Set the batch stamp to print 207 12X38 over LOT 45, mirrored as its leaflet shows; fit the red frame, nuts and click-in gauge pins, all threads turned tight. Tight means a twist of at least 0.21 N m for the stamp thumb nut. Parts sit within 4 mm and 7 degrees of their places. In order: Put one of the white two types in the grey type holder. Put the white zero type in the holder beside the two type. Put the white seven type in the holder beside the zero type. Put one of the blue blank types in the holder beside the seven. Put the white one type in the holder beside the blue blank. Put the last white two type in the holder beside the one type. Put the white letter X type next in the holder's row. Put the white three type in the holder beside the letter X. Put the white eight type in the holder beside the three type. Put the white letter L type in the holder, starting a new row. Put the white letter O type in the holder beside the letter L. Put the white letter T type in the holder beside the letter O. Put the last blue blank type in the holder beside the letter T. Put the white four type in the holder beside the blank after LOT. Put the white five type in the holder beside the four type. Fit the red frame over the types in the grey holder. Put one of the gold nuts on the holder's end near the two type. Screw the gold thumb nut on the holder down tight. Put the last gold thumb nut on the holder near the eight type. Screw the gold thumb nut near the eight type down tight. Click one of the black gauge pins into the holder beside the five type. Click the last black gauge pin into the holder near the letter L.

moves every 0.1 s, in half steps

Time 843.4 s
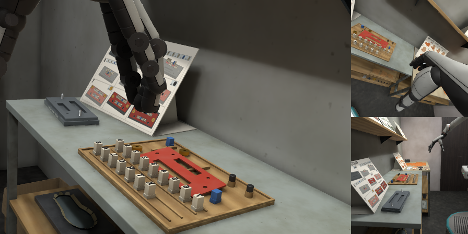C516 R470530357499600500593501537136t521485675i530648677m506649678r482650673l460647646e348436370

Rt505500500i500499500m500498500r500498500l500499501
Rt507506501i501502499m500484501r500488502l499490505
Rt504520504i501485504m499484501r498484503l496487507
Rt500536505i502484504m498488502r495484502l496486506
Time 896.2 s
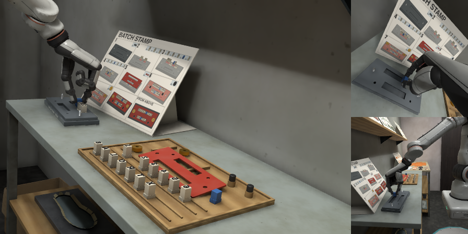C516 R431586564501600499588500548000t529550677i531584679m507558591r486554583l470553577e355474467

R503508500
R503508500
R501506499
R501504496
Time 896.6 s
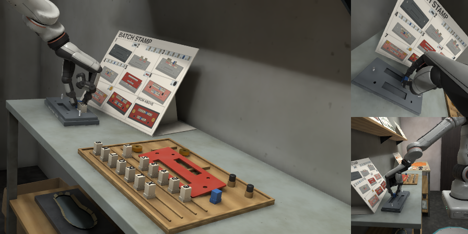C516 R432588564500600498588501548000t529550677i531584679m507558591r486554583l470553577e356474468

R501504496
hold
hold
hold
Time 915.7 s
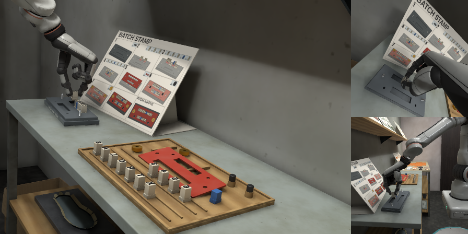C516 R427584571500600499587500550000t530548676i529582677m507558591r486554583l470553577e357474468

hold
hold
hold
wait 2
R503500497
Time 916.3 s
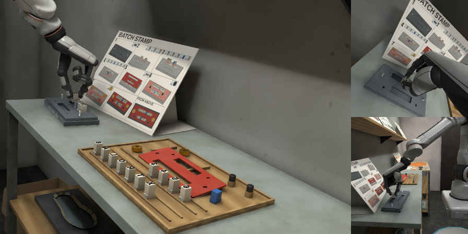C516 R427584571500600500587500550000t530548676i529582677m507558591r486554583l470553577e357474468

hold
R503500497500502500500
hold
hold
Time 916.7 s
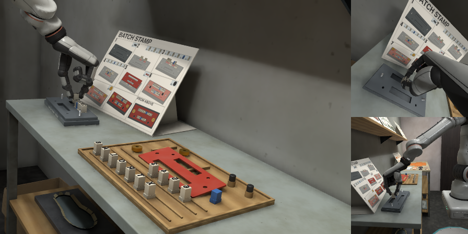C516 R428585571500600500587500549000t530548676i529582677m507558591r486554583l470553577e357474469

R500500497499494499500
R500502497500490497500
R501504499
R501504499500498500500
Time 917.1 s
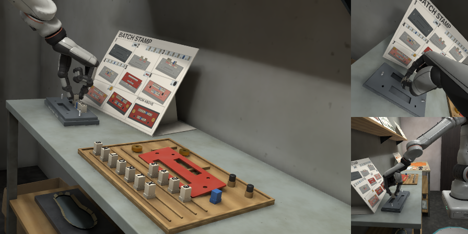C516 R428585570501600499585500553000t530548676i529582677m507558591r486554583l470553577e357474468

R503506500
R503506500
R501508499
R500508497
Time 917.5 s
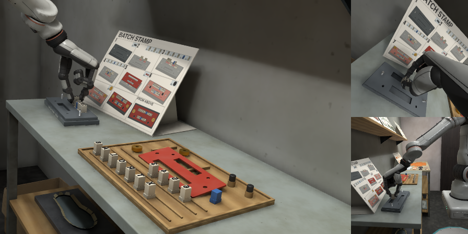C516 R428587571501600499585500553000t530548676i529582677m507558591r486554583l470553577e357474469

R500506497
R500506497
R500504497
hold
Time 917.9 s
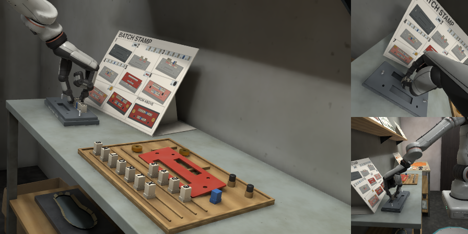C516 R428588570501600499585500553000t530548676i529582677m507558591r486554583l470553577e358474470

hold
hold
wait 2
R499498499
hold
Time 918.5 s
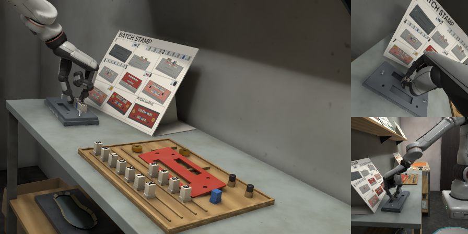C516 R428588570501600499585500553000t530548676i529582677m507558591r486554583l470553577e357474470

hold
hold
Rt503496500i499507500
Rt505494500
Rt506493500i498507500
